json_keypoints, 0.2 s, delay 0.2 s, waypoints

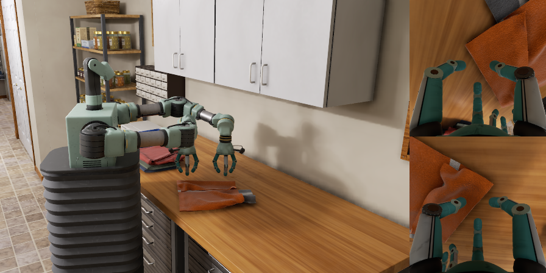R 423 188 73, -1 -8 -100, 8 99 -8, 49, tips 0 -33 147, 28 16 147, -28 16 146. L 608 157 74, -1 -7 -100, -12 -99 7, 51, tips 0 34 146, 29 -17 147, -29 -17 146. Base. Camera 243 -1589 765, 14 95 -28, 99 -15 1
{"right": {"points": [424.7, 197.2, 193.0, 420.6, 153.8, 76.0, 425.8, 222.3, 70.7], "thumb": [0.0, -32.8, 146.7], "index": [27.9, 16.1, 146.5], "middle": [-27.9, 16.4, 146.5]}, "left": {"points": [609.3, 166.0, 193.5, 603.5, 122.2, 76.4, 612.2, 192.4, 71.3], "thumb": [0.0, 33.7, 146.4], "index": [29.0, -16.8, 146.5], "middle": [-28.6, -16.9, 146.2]}, "base": [0.0, 0.0, 0.000]}

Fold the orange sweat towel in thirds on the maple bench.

{"right": {"points": [428.0, 209.1, 174.3, 422.4, 164.0, 57.9, 430.9, 233.2, 51.7], "thumb": [0.0, -33.2, 146.8], "index": [28.6, 16.3, 146.6], "middle": [-28.4, 16.9, 146.6]}, "left": {"points": [611.7, 177.6, 175.0, 605.7, 133.5, 58.1, 614.3, 203.7, 52.7], "thumb": [0.0, 33.5, 146.4], "index": [28.7, -16.6, 146.4], "middle": [-29.0, -16.6, 146.1]}, "base": [0.0, 0.2, 0.000]}
